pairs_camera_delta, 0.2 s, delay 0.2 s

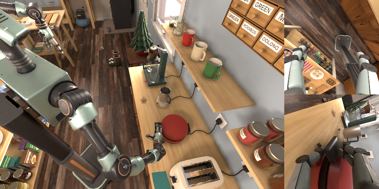R 112 255 1050, 7 -41 91, 32 -85 -41, 20, tips 0 -19 146, 12 18 147, -12 19 147. L -595 -312 954, 0 63 77, 83 44 -35, 126, tips 0 75 145, 12 -74 147, -12 -74 147. Camera 1068, 0 -63 -77

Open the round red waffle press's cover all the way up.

R: position x=+6 y=-19 z=-24 rotation rx=+0.4 ry=-3.9 rz=+3.2 grip=-3 thumb thumb_x=+0 thumb_y=+0 thumb_z=+0 index index_x=+0 index_y=-9 index_z=+0 middle middle_x=+0 middle_y=-1 middle_z=+0 | L: position x=+0 y=+0 z=+0
